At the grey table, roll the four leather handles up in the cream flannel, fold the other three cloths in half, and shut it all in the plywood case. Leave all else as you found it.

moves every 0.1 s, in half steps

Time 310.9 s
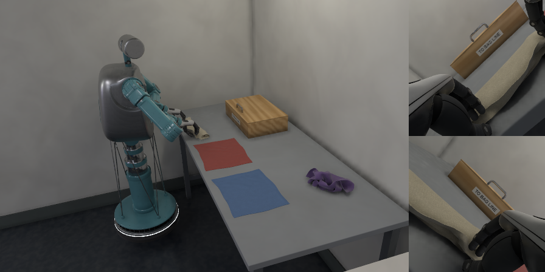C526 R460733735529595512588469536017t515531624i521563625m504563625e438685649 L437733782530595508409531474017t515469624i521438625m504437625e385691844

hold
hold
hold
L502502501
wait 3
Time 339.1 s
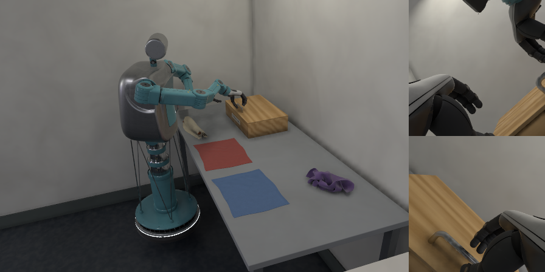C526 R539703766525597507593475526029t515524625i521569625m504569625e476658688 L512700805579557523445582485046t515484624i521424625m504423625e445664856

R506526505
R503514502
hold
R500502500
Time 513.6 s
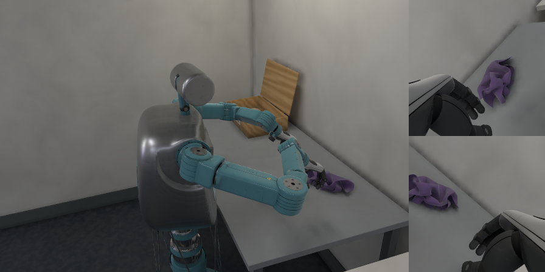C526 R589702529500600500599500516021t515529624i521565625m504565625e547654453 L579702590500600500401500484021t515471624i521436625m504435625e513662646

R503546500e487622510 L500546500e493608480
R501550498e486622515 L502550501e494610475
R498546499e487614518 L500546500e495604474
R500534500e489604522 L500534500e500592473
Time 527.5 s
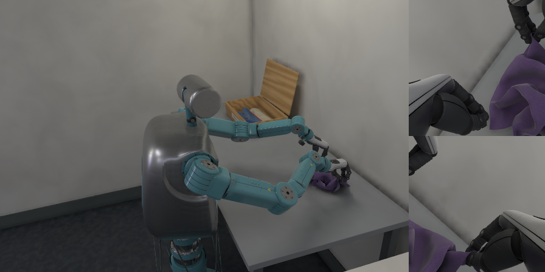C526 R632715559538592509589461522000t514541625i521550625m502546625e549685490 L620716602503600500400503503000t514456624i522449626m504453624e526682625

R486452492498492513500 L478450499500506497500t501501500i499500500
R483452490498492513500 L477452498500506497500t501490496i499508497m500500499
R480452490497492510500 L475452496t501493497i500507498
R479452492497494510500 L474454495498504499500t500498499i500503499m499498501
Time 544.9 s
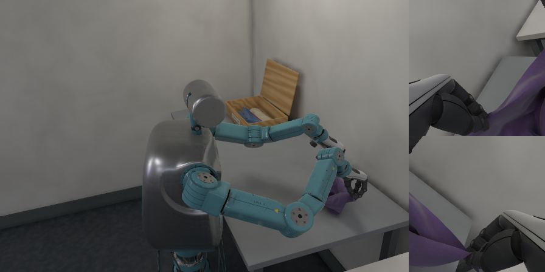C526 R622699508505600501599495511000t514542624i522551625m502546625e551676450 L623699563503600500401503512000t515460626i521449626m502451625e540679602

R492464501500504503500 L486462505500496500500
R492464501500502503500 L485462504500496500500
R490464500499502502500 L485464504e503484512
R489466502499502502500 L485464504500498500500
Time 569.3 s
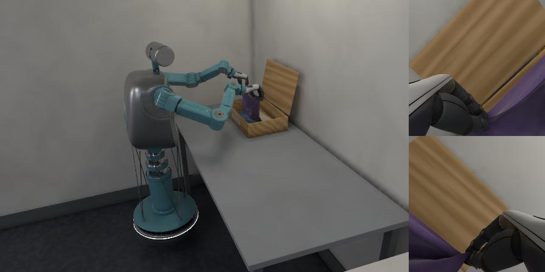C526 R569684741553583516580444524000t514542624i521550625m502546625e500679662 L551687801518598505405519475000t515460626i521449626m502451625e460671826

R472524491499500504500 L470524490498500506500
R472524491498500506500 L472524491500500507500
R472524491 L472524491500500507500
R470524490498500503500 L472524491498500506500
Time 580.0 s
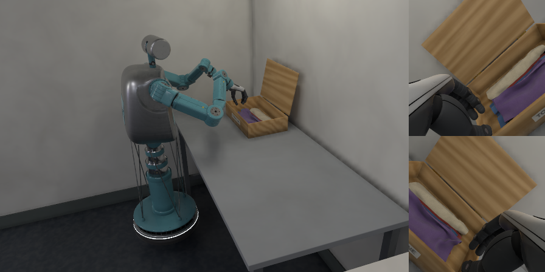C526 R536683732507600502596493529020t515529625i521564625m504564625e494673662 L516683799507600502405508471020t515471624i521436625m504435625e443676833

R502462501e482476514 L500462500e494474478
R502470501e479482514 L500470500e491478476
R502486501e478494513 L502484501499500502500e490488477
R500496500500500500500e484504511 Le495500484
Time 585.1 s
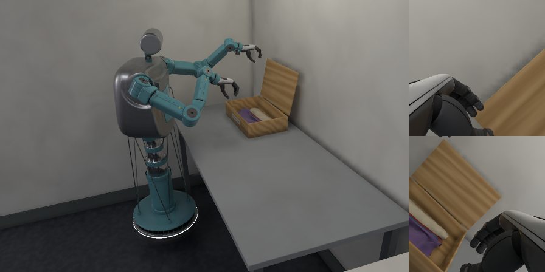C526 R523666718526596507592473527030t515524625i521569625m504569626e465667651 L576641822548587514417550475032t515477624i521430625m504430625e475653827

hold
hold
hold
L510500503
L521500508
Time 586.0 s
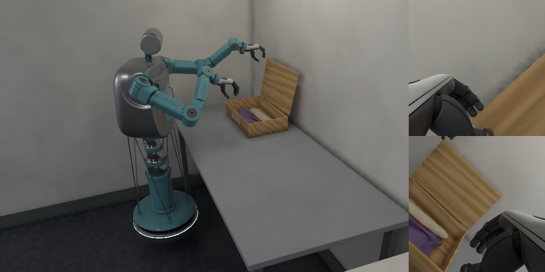C526 R523666717526596507592473527030t515524625i521569625m504569626e465667651 L584642825548587514417550476032t515477624i521430625m504430625e478649823

L542502514500502497500
L539504514
L540510513501502498500
L539516512
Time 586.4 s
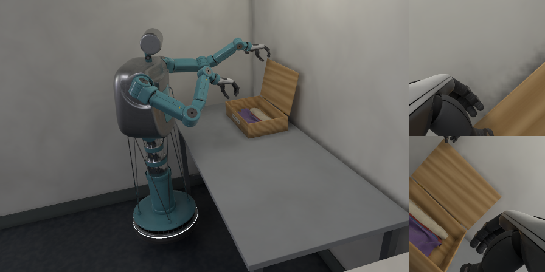C526 R523666717526596507592473527030t515524625i521569625m504569626e465667651 L593643828549586513417551478032t515477624i521430625m504430625e482643818

L530526507
L521534506
L514540505
L506540505
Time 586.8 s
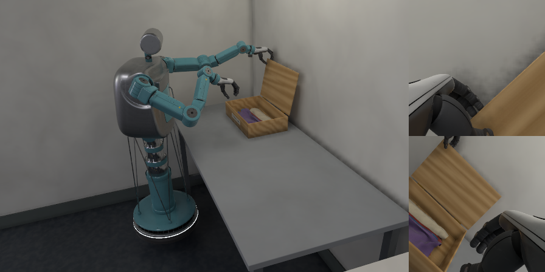C526 R523666717526596507592473527030t515524625i521569625m504569626e465667651 L598649829549586513417551478032t515477624i521430625m504429625e484641815

L503532502
L502522501
L503512500
hold
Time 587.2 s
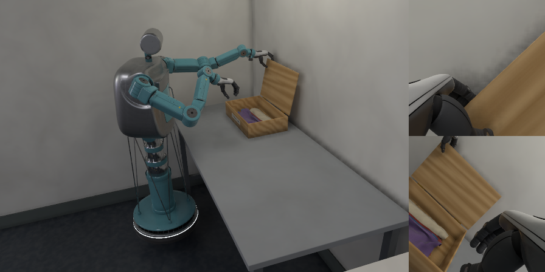C526 R523666717526596507592473527030t515524625i521569625m504569626e465667651 L598655830549586513417551478032t515477624i521429625m504429625e484643814

hold
hold
L491498498
L481496496500500497500
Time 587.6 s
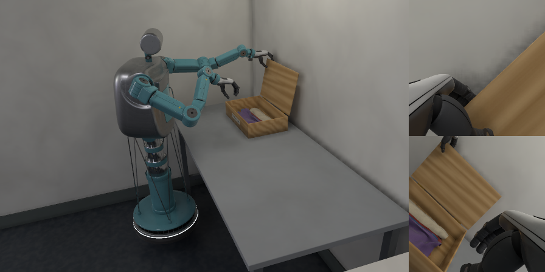C526 R523666717526596507592473527030t515524625i521569625m504569626e465667651 L597654829550586513417551478032t515477624i521429625m504429625e484644815

L470494493502500494500
L466494492502500494500
L464494491502500494500
L463494490500500493500
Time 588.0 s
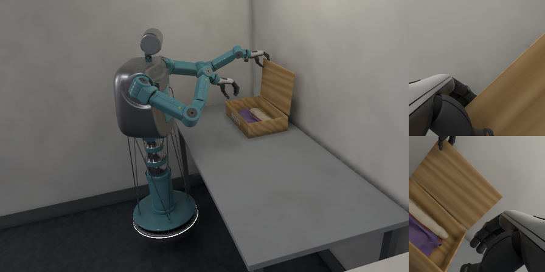C526 R523666717526596507592473527030t515524625i521569625m504569626e465667651 L590653827554583515420556479032t515477624i521429625m504429625e478653821

L462496491500500493500e470530533
L464498491502500494500
L464498491502500494500
L464500491501500496500
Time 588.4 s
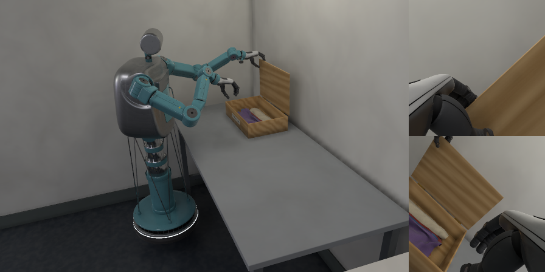C526 R523666717526596507592473527030t515524625i521569625m504569626e465667651 L583652825558580516423560479032t515477624i521429625m504429625e472659827

L464502491501500496500
L464502491501500496500
L463502490501500496500
L464504491502500494500
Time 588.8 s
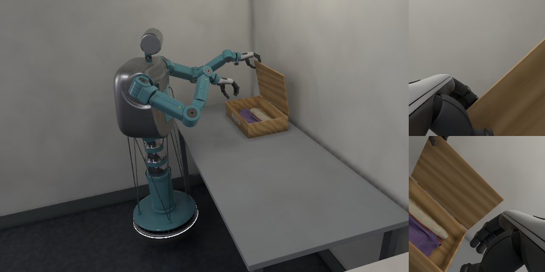C526 R523666717526596507592473527030t515524625i521569625m504569626e465667651 L575652823561578516425563479032t515477624i521429625m504429625e466664831

L464506491502500494500
L464508491501500496500
L464508491501500496500
L466508489502500494500
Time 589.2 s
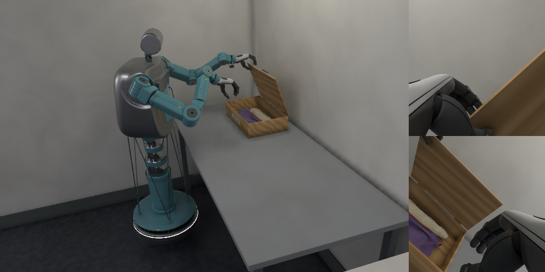C526 R523666717526596507592473527030t515524625i521569625m504569626e465667651 L567654821564575517428566480033t515477624i521429625m504429625e460668834

L467510490502500494500
L466510492501500496500t500499500
L466512492501500496500
L466514492502500494500t500498500
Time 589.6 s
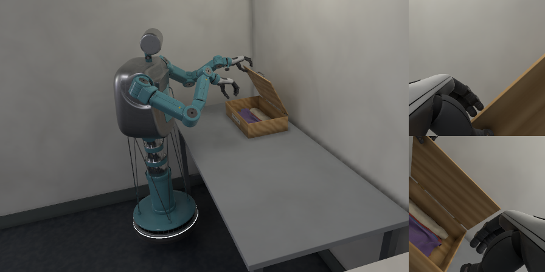C526 R523666717526596507592473527030t515524625i521569625m504569626e465667651 L560656819567572518431569481034t515478624i521429625m504429625e454672836

L467516490e469512512
L467514490501500496500e469510512
L467516490502500494500t500497500
L469518492502500494500
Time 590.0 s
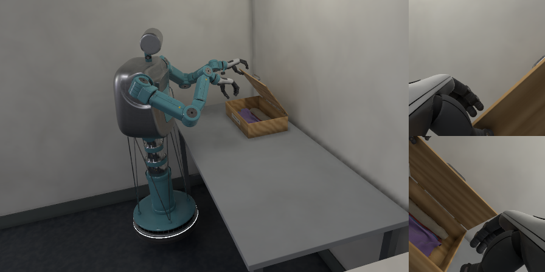C526 R523666717526596507592473527030t515524625i521569625m504569626e465667651 L553659817570569518433572482033t515477625i521429625m504429625e447675838

L469518492501500496500
L469518492501500496500
L469520492502500497500
L473520492502500497500
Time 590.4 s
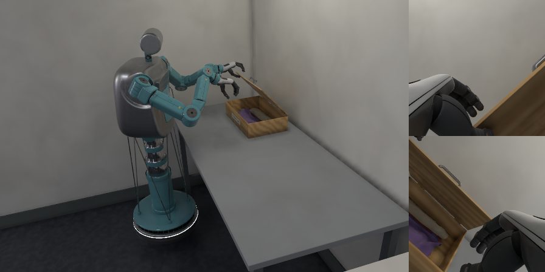C526 R523666717526596507592473527030t515524625i521569625m504569626e465667651 L546663816572567519436575483033t515477625i521429625m504429625e440679839

L479516494
L485512496
Lt500497499
L498502499
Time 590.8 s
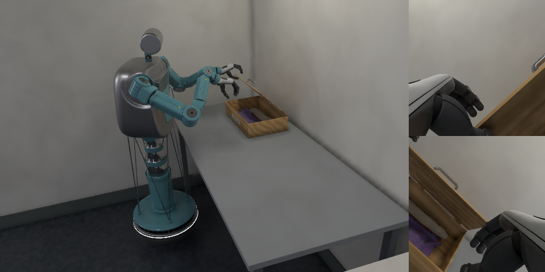C526 R523666717526596507592473527030t515524625i521569625m504569626e465667651 L544666815572566519436575483033t515477624i521429625m504429625e436681838

hold
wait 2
R500500513e508488499 L496504499
R501500526e515478504 L490512497
R501500538e514482518 L484520495500500497500
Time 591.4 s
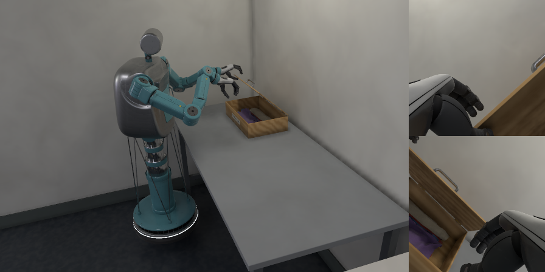C526 R523666720526596507592473527030t515524625i521569625m504569626e467664651 L543667815572566519436575483032t515477624i521429625m504429625e435682838

R501500546e513490532 L481522496
R503500550 L481524496501500498500
R504500551 L484524495
R504500551 L484524495501500498500e477508498
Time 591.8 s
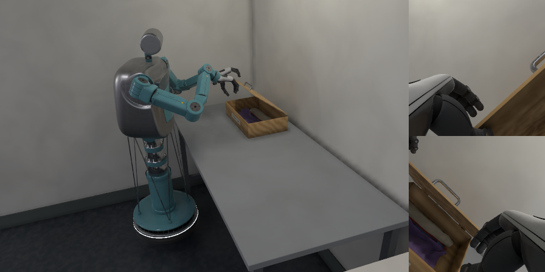C526 R524666730526596507592473527030t515524625i521569625m504569626e470662659 L539672814573565520437576483032t515477624i521429625m504429625e430685837

R503502550 L484524495t500498500e475508496
R504502548501500498500 L485526496e475510494
R506502549 L485526496500500497500e476512492
R507504550e509482534 L485526496
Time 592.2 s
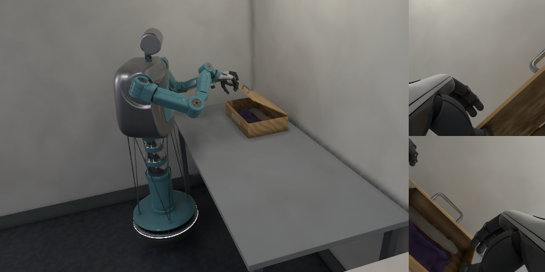C526 R525666741526596507592473527030t515524625i521569625m504569626e471661668 L535677813574564520438577484033t515477624i521429625m504429625e424687836

R510504550501500498500e511470528 L486526495
R511506548e512466527 L488528496501500498500
R512506547501502498500e511466528 L487530498t501497500
R518510546501502498500e508466529 L487530498
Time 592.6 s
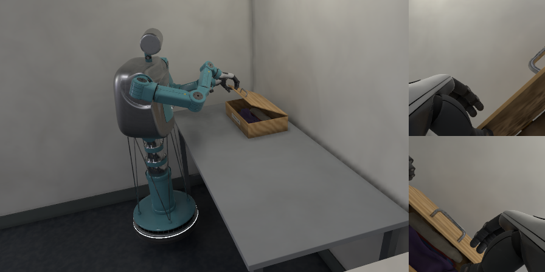C526 R527668751527596507592472526030t515524625i521569625m504569626e473654675 L532683812575563520439578484033t515477625i521429625m504429625e419689834

R522510544e507466530 L490528497500500497500
R524512541501500498500e506468529 L490530497
R527516538e503470530 L490528497
R529518534e500472530 L494518498501500498500t500496499
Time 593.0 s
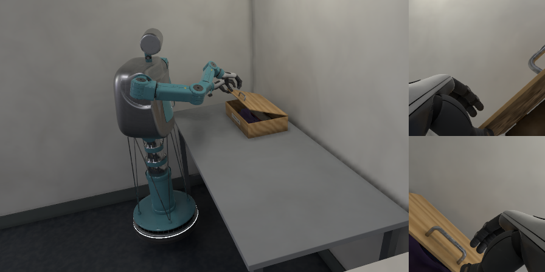C526 R532671760528596507592471526030t515524625i521569625m504569626e474647681 L530689811576562520440578484033t515477625i521429625m504429625e414692831

R530522530e499474532 L496512499
R532526524e499478532
R532526521501502498500e496480532
R525522516e495486526
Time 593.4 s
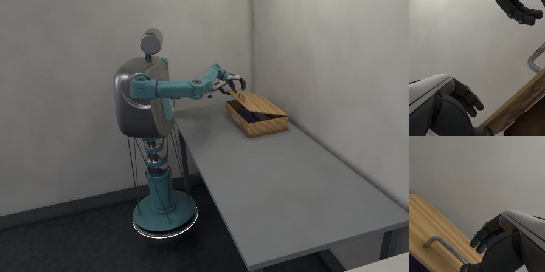C526 R539676766528596507592471525030t515524625i521569625m504569626e474642688 L530691811576561520441579484032t515476624i521429625m504429625e413692830

R517512510e496492519 Lt500498500
R508506506500500500500e497496510
R503502502
L500500500
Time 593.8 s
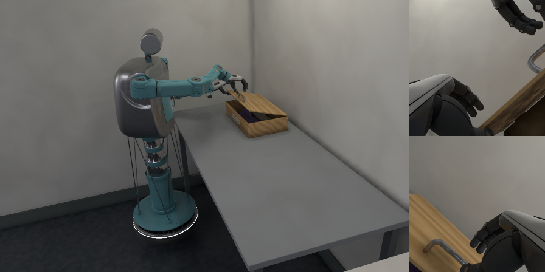C526 R541678768528596507592471525030t515524625i521569625m504569626e473640691 L530691811576561520441579484032t515477625i521429625m504429625e413692830

hold
Lt500497499
R500504500
R504512501
R509522502
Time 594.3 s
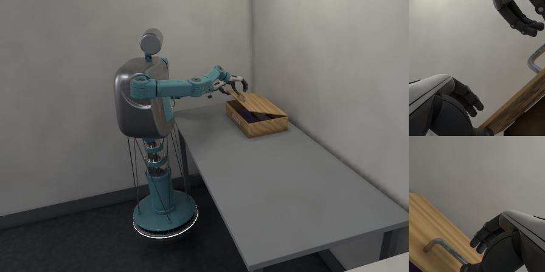C526 R542679768528596507592471525030t515524625i521569625m504569626e473641692 L530691811576561520441579484032t515477624i521429625m504429625e413692830

R510530503
R510534503
R512534504
R510530503
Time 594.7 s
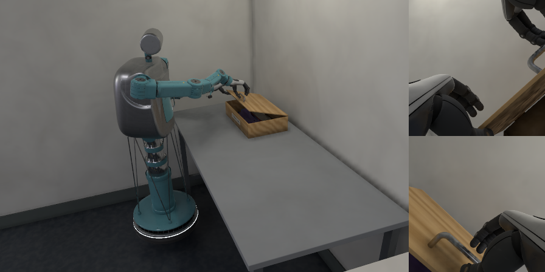C526 R545686768528596507592471525030t515524625i521569625m504569626e471644695 L530691811576561520441579484032t515477624i521429625m504429625e413692830

R506522502
R503512502 Lt499498500
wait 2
Lt500496499
hold
Rt500505500i500498500m500497500 Lt500495499
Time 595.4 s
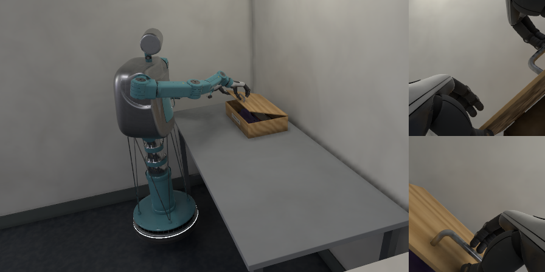C526 R545689769528596507592471525030t515525625i521569625m504569626e470645696 L530691811576561520441579484034t515478624i521429625m504429625e413692830

Rt500507500i500496500m500495500
Rt500507500i500496500m500495500
Rt500506500i500496500m500494500
Rt500505500i500496500m500494500
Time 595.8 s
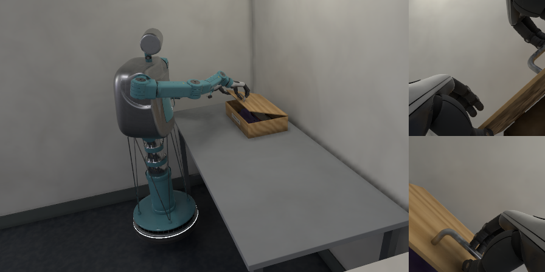C526 R545689769528596507592471525017t515532625i521565625m504564626e470645696 L530691811576561520441579484032t515477624i521429625m504429625e413692830

Rt500505500i500496500m500494500
Rt500505500i500496500m500494500
Rt500505500i500495500m500494500
Rt500505499i500495500m500494499
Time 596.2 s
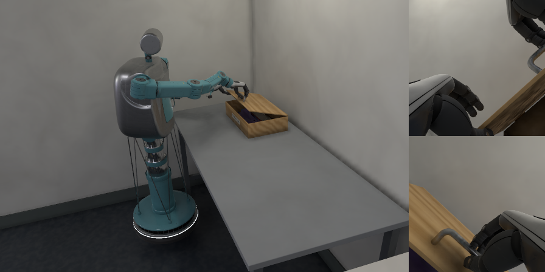C526 R545689769528596507592471525006t515537625i521560625m504556626e470645696 L530691811576561520441579484032t515477624i521429625m504429625e413692830

Rt500506499i500495500m500494499
Rt500500499i500495500m500496500
Rt500499500i500495500 Lt500497500
Rt500501500i500496500m500501500 Lt500498500
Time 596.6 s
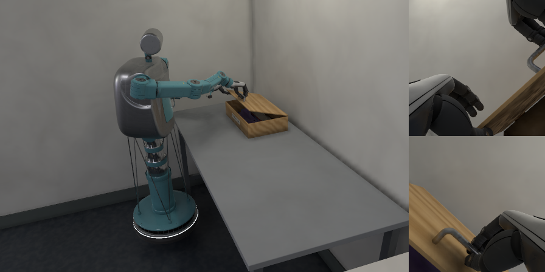C526 R545689769528596507592471525000t515539624i521554626m504551625e470645696 L530691811576561520441579484031t515475624i521429625m504429625e413692830

Rt500506499i500498499m500499499
R500500500t501512496i500496497m500498498
Rt501517494i499492496m500496498 Lt500498500
Rm500496498 Lt500499500
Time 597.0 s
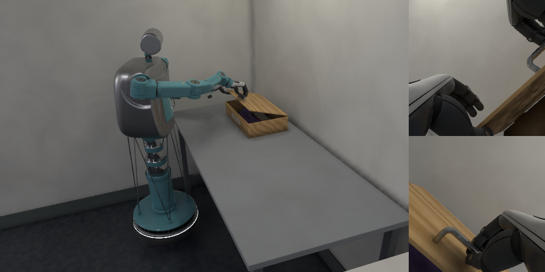C526 R545689769528596507592471525000t515543624i521552625m504549624e470645696 L529691811576561520441579484030t515474624i521429625m504429625e413692830

Ri499493497
Rt502513495 Lt500502500
Ri500492497
Lt500502500
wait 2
L500504500
L500506500
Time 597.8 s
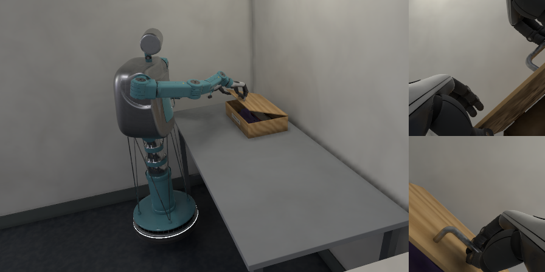C526 R545689769528596507592471525000t515543624i522552625m504549624e470645696 L529691811576561520441579484032t515477624i521429625m504429625e413692830

L498510499
L498512499
L498510499
L498506499
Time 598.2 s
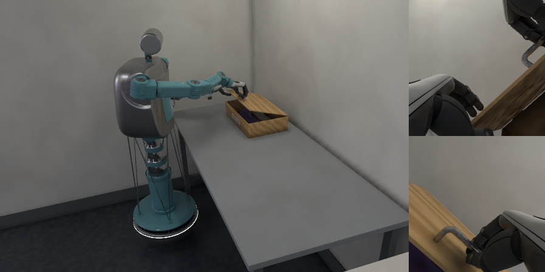C526 R545689769528596507592471525000t515543624i522552625m504549624e470645696 L529693811576561520441579484032t515477624i521429625m504429625e412693828

L500504500
hold
hold
hold
L487500498
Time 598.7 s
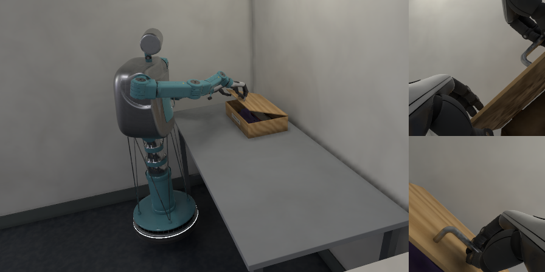C526 R545689769528596507592471525000t515543624i522552625m504549624e470645696 L529693811576561520441579484032t515477624i521429625m504429625e412693828

L474500495
Rt501514495 L462500491
L456502489
L451500488499500504500
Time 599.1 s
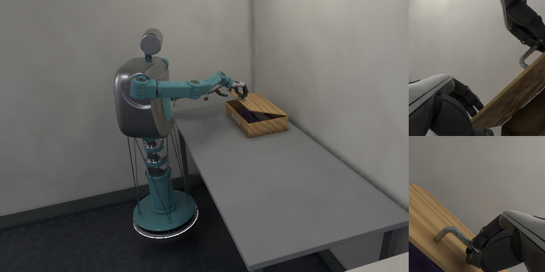C526 R545689769528596507592471525000t515543624i522552625m504549624e470645696 L522694809576562520441579484032t515477624i521429625m504429625e405693827

L453498490497500508500e465484514
Rm500497499 L453496490497500510500
L456494492499500512500
L465496494497500510500
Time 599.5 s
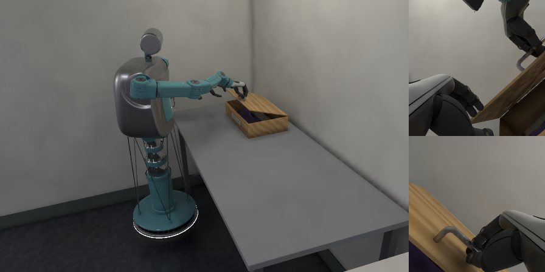C526 R545689769528596507592471525000t515543624i522552625m504549624e470645696 L512693807572567519435574483032t515477624i521429625m504429625e398690830

Ri498491496 L477498498497502508500
L488498499
hold
hold
hold
